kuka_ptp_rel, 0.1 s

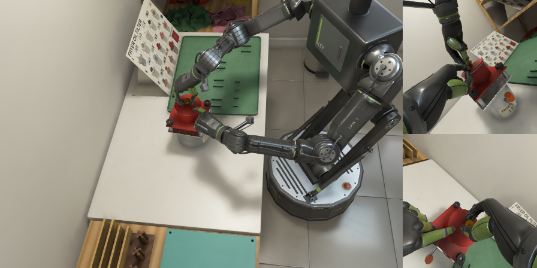R joints 63 18 -49 83 22 -100 62, 615 -138 991, 0 0 -100, 91 -41 0, 18, tips 24 33 123, 23 63 124, 6 68 126, -10 43 56, -22 42 51. L joints 45 13 -39 70 88 -46 -55, 595 -48 937, 22 -54 -81, -31 75 -58, 0, tips 33 -78 95, 29 -110 121, 5 -40 64, -10 -38 58, -22 -37 55. Torso joints 446. Base. Camera 823 773 2087, -15 -55 -82, -92 38 -9

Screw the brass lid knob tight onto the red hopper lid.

R: PTP_REL {A1 0.01, A2 -0.02, A3 -0.01, A4 -0.07, A5 0.00, A6 0.03, A7 -0.01}
R: GRIP(31.6)
R: SET_thumb({thumb_x -3.3, thumb_y -2.7, thumb_z -0.8})
R: SET_index({index_x 0.0, index_y 2.8, index_z 0.0})
R: SET_middle({middle_x 0.0, middle_y -0.6, middle_z -1.1})
R: SET_ring({ring_x 0.0, ring_y -1.0, ring_z 1.0})
R: SET_little({little_x 0.0, little_y 0.0, little_z -1.0})
L: PTP_REL {A1 0.01, A2 -0.02, A3 0.01, A4 -0.07, A5 0.03, A6 -0.02, A7 -0.05}
